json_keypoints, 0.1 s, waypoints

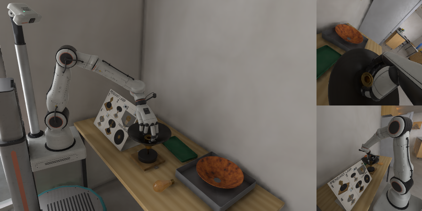R 517 -258 170, 0 0 -100, 2 -100 0, 52, tips 22 29 177, 34 102 178, 10 103 178, -15 61 80, -31 59 73. Camera -58 -1252 905, 48 77 -42, 86 -50 8
{"arm": {"points": [517.6, -257.7, 290.5, 516.6, -221.3, 170.5, 517.7, -293.8, 170.4], "thumb": [22.1, 29.0, 176.7], "index": [34.1, 102.5, 178.5], "middle": [10.0, 102.9, 178.2], "ring": [-14.7, 60.8, 79.7], "little": [-31.3, 59.0, 72.5]}}

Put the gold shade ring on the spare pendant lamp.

{"arm": {"points": [517.2, -258.1, 289.5, 516.1, -221.8, 169.6, 517.6, -293.9, 169.5], "thumb": [21.8, 29.7, 176.5], "index": [33.9, 102.7, 178.4], "middle": [9.4, 102.4, 177.9], "ring": [-14.2, 60.6, 79.1], "little": [-30.2, 59.0, 73.1]}}
